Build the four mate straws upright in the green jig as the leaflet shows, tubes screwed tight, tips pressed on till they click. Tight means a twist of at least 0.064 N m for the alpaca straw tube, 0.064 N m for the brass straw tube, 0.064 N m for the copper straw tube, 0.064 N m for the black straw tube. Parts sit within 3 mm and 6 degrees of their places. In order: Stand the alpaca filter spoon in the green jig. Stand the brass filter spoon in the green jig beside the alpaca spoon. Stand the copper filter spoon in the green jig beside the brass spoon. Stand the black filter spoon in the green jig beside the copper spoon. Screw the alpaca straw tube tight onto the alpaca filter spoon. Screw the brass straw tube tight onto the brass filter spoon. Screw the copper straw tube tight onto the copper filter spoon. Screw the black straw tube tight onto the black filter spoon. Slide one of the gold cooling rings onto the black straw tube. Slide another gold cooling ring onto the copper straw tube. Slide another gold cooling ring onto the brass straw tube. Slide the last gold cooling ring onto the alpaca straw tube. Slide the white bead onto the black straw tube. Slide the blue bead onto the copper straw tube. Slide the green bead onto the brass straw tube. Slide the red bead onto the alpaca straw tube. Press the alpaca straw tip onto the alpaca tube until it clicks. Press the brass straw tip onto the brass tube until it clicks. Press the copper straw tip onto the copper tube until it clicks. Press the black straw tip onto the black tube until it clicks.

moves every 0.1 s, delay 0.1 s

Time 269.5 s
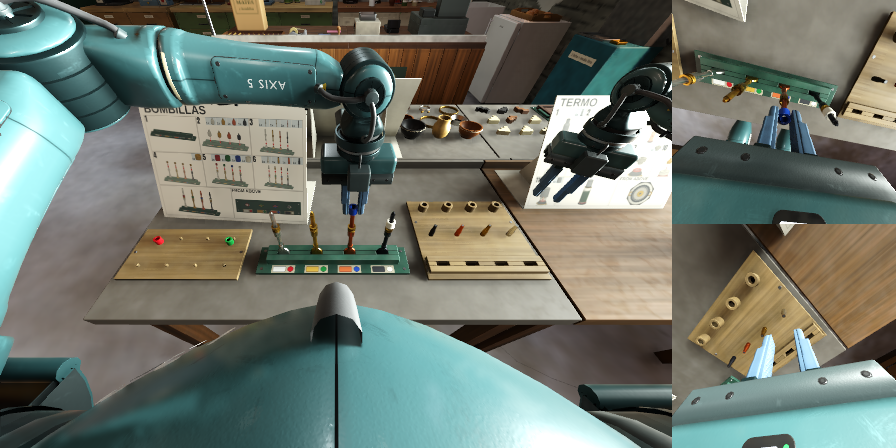C549 R618586343500600499586500450028e628537269 L508579327500600501600500501017e436517312 E500550

hold
L500502500
hold
hold
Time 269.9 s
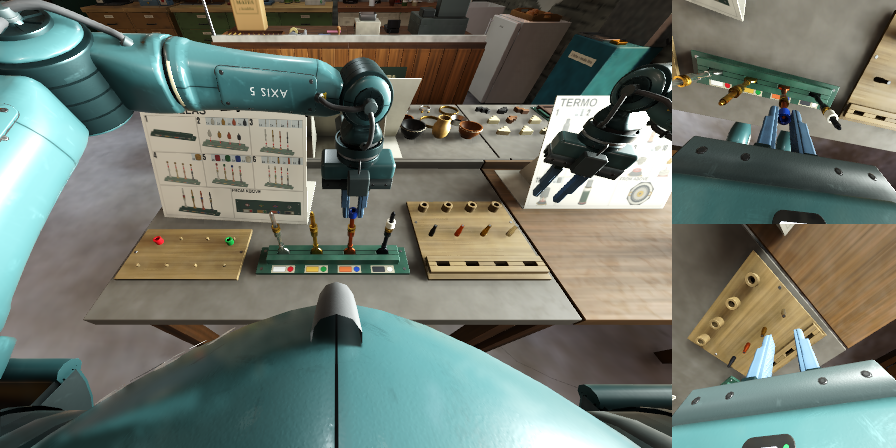C549 R618586343500600499586500450028e628537269 L508581327500600501600500501017e436517313 E500550

L500504500
L500509500
L500514500
L500515500
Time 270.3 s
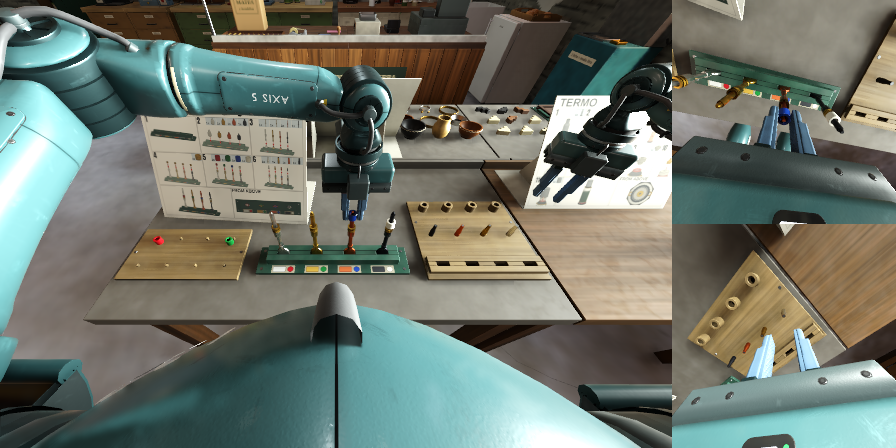C549 R618586343500600499586500450028e628537269 L508583327500600501600500501017e436518313 E500550

L500514500
L500511500
L500507500
hold
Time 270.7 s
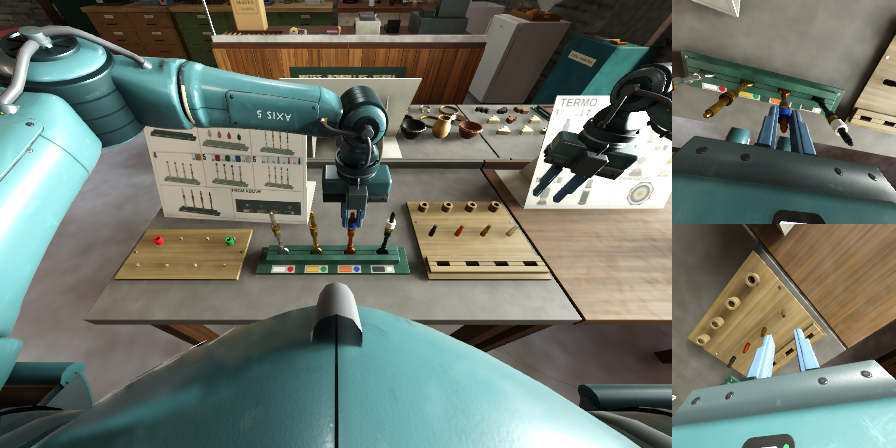C549 R618586343500600499586500450028e628537269 L508588327500600501600500501017e436521314 E500550

hold
L500500500499500500513
hold
L500500500500500500500
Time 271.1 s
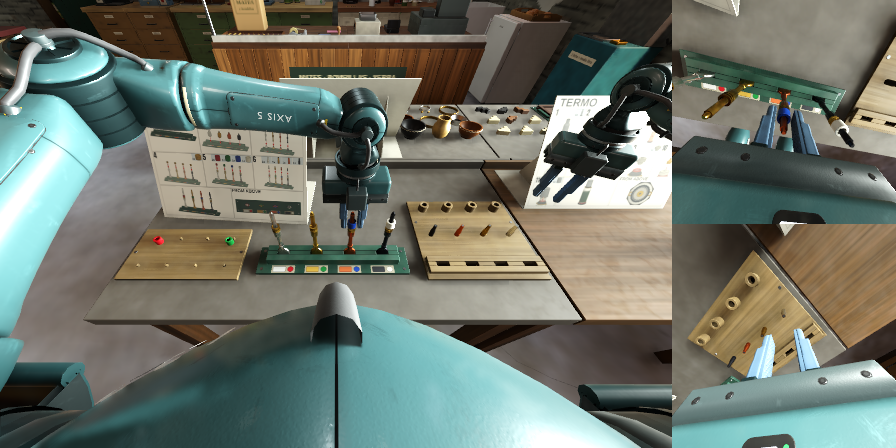C549 R618586343500600499586500450028e628537269 L508589327500600500600500501022e436522314 E500550

hold
hold
hold
L500487501
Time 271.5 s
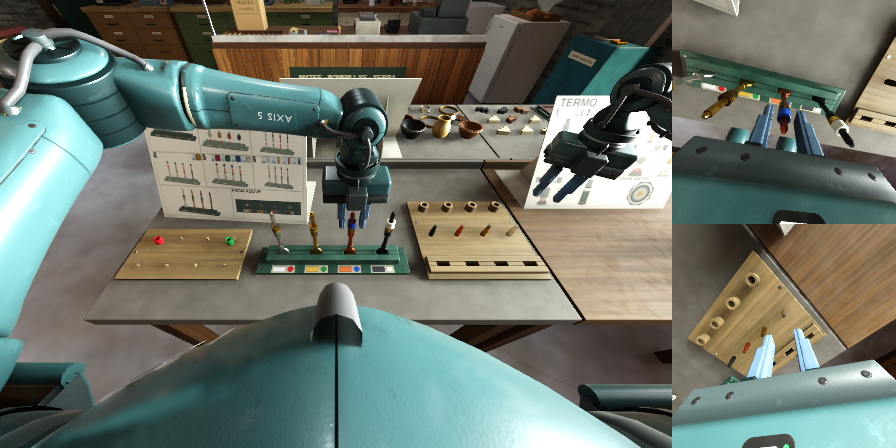C549 R618586343500600499586500450028e628537269 L508589327500600500600500501030e436522314 E500550

L500472501
L498458501
L494452500
L484458502
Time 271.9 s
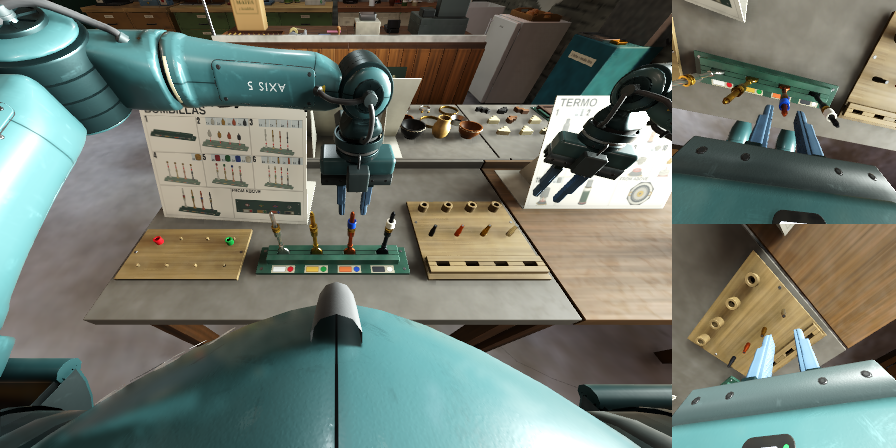C549 R618586343500600499586500450028e628537269 L508576328500600501600500501030e435517313 E500550

L472470504e476485491
L459487506e464493490
L451501507e457502489
L448513507e455510488
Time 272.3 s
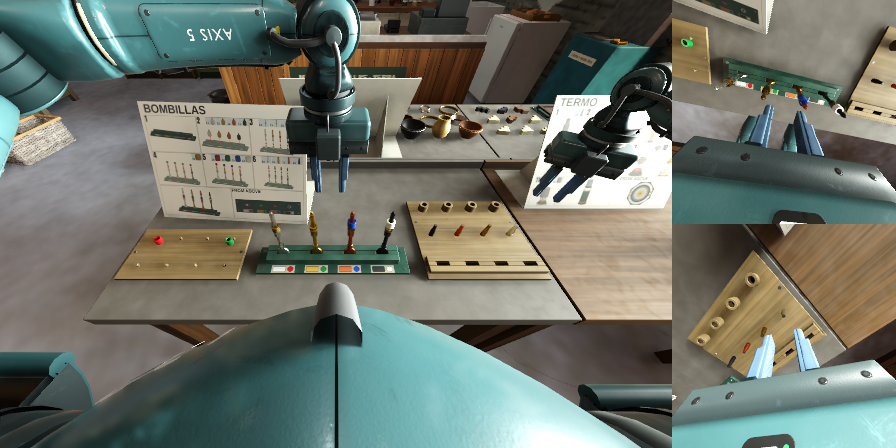C549 R618586343500600499586500450028e628537269 L495566329500600501600500501030e425511309 E500550

L449521507e457515487
L451525507e459516485
L452528506e463516484
L453530506
